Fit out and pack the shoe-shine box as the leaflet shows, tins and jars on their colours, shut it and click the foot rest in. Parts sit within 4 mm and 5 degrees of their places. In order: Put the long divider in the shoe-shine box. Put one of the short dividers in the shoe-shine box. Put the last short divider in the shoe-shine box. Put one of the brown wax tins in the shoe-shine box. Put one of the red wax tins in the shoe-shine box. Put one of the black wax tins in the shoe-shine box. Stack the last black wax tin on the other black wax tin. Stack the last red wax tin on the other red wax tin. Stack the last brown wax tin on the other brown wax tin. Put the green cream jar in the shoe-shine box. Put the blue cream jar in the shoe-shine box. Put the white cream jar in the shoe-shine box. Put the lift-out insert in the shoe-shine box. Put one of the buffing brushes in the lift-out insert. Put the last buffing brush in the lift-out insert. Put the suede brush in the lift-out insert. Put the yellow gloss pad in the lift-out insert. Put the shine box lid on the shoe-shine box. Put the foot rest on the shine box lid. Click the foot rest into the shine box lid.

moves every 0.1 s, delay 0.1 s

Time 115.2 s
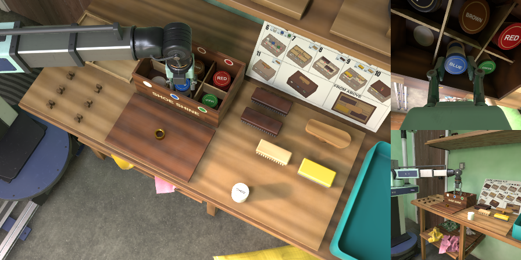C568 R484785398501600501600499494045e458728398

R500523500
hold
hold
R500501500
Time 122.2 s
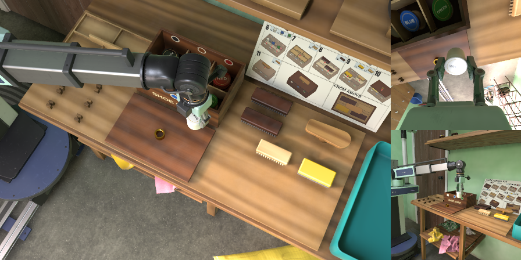C568 R491766368501600500572500431045e468714371

R459482558500518500500
R459484558501519500500
R459489558501519501500
R460498557501519501500
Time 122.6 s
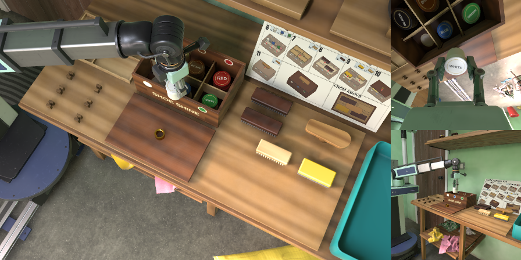C568 R478760388501600500556499417045e455709388

R463506553501517501500
R470511543501514500500
R478513531500510500500
R487509518500506500500
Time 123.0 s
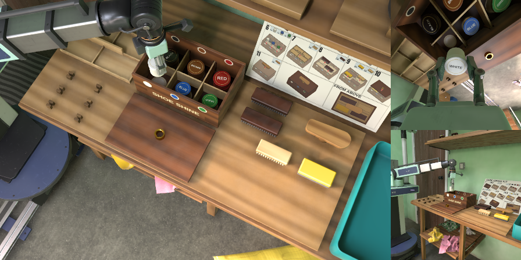C568 R467762405500600500539500408045e443710403

hold
hold
hold
hold
R501507501501500500500
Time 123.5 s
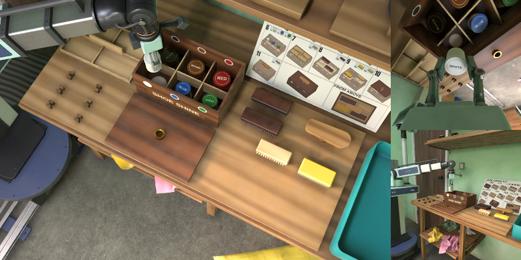C568 R465764408500600500535500406045e440712407

R501516501
R501529501
R500538500
R500540500
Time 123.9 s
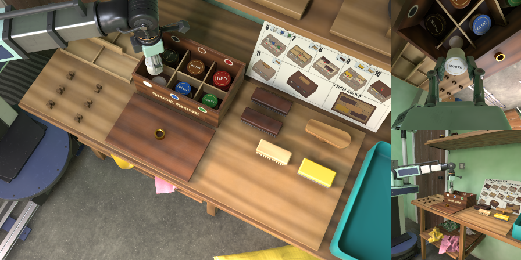C568 R465770409500600501535501406045e440716407

R499539500
R499537500
R500535500500501499500
R500532500
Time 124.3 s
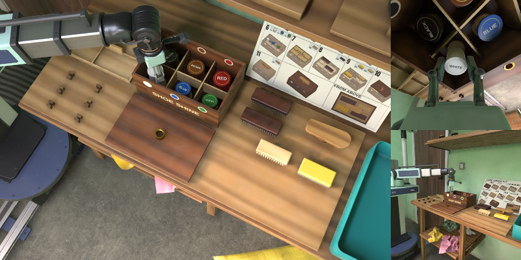C568 R465783409500600501535501406045e440727407

R500527500
R500517500500500500500
hold
R500502500
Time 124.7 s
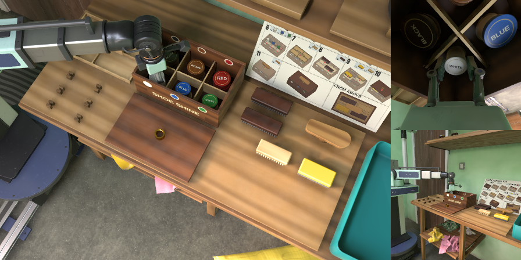C568 R465792409501600501535500406045e439735407

hold
hold
R500501500500500500510
R500501500500500500505
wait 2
